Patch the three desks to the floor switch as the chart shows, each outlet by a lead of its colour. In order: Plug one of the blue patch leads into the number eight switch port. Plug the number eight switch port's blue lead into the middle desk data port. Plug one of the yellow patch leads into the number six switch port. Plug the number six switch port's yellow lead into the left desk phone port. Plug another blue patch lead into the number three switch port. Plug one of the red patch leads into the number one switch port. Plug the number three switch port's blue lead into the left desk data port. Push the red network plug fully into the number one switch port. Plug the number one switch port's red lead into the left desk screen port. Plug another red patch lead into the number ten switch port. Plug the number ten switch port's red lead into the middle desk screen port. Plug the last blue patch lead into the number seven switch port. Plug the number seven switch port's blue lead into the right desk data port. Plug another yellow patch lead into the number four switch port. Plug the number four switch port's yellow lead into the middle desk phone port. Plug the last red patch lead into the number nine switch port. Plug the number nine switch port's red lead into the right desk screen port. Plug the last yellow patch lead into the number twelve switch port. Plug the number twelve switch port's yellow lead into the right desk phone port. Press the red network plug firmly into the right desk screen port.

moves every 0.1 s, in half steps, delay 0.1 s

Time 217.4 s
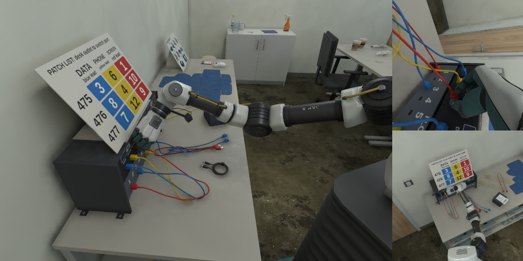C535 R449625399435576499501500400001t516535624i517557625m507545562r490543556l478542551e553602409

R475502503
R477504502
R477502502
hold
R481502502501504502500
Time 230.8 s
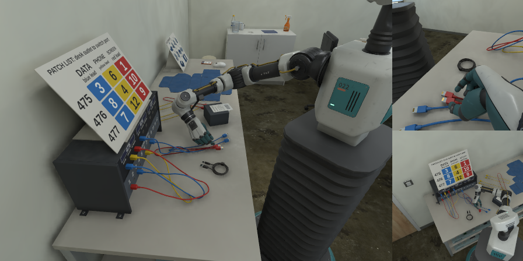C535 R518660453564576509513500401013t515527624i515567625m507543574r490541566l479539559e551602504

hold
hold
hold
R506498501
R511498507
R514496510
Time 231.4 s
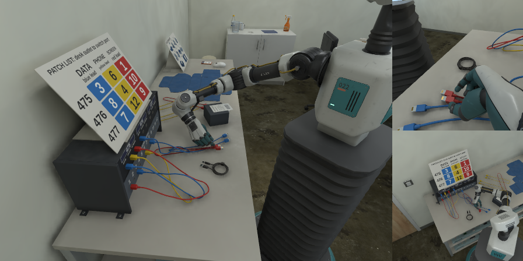C535 R518661454564577508513500401013t515527624i515567625m507543574r490541566l479539559e551603503

R512496510
R509496505
hold
hold
hold
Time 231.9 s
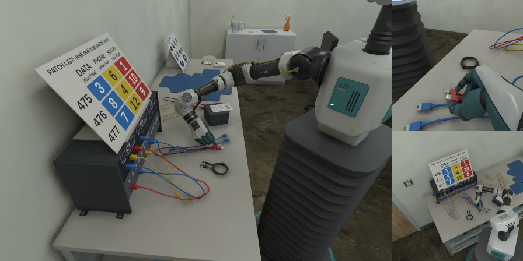C535 R520661455564577508513500401013t515527624i515567625m507543574r490541566l479539559e552599506

R525506488498502500500
R549514477496504499500
R557518474496504499500
R545520477496504499500
R526520486496504501500
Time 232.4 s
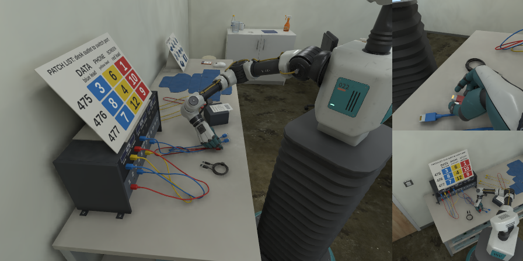C535 R529665451564576505511497401013t515527624i515567625m507543574r490541566l479539559e553596509

R509518493498502500500
R492510497
R481504497
R477500497i500499500
R477500497t497505499i500493499m500500499r500500498l500500499
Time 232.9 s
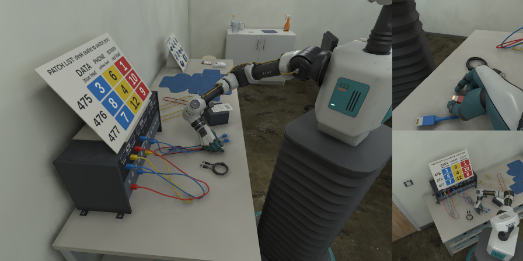C535 R528668450565576503510496401012t518528624i516566625m507543574r490541566l479539559e555601508

R477500497t498511497i501488497m500500497r500500497l500500497
R477500497t498512497i502488496l501500497
R482500499t498505499i501496499m500500497r500500497
R488498500t498501500i500499500m500500497r500500497l501501498
Rt498505499i501494499m500500497l500500498
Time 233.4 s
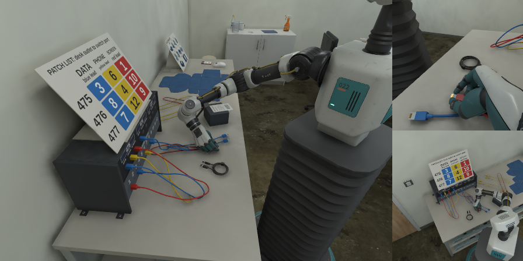C535 R523668450565576503510496401001t518535622i516559624m507543570r490541563l479539556e554606504

R500498502t498509497i501489496m500500497r499500497l500500498
Rm500500497l500500498
Rt499511497i502488496m500500497r500501497l500501498
Rm500500497r500501497l500501498
Rl500501498
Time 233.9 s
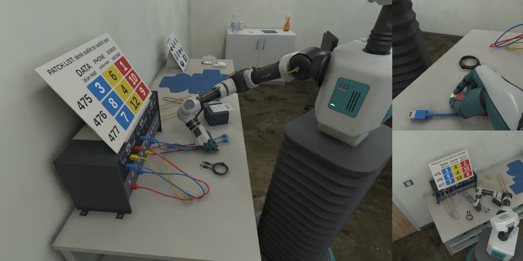C535 R523668450565576503510496401000t518536623i516558624m507544566r490541558l479540553e554607504

Rt499511496i502487495m500501498r500501498
Rt499506498i500493498m500501500r500501500
Rt500499500i499500500m500500501r500500501l500500501
Rt500498500i500502500
Rt500497500i500504500
hold
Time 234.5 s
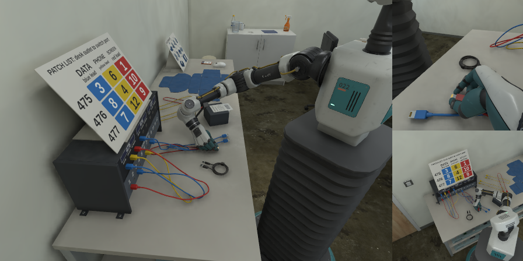C535 R523668450565576503510496401002t518534623i516559624m507544565r490542558l478541552e554607504

hold
Rt499498500
Rt499497500i500502500
R502496500
R502494500i500502501
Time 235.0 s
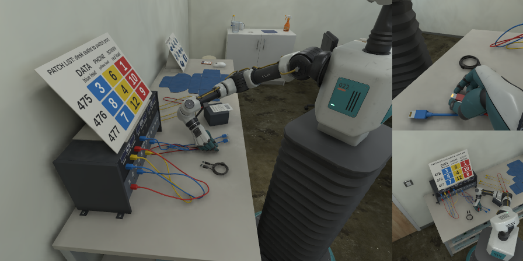C535 R523668450565576503510496401004t518533622i516561624m507544565r490542558l478541552e554607504

R498488498
R494478497t500500501i500499500
R490464497t500499501i499500500m500499503r500500502l500500501
R484448498t498498501i499502500m500499506r500499504
R482430501t498497501i499503501m499500503l501498503
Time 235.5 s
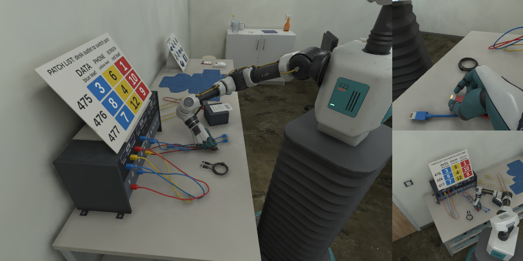C535 R521664450565576504510496401007t518531623i516562624m507543566r490541558l478541553e553604504

R486416500t498497501i500503501m499500502r500500504l501498504
R490406499m500500502r500501503l500499502
R493402495i500501500m500499503r500500502l500500502
R495430497m500500502r500500502l500500502
R501484506504500499500m500500502
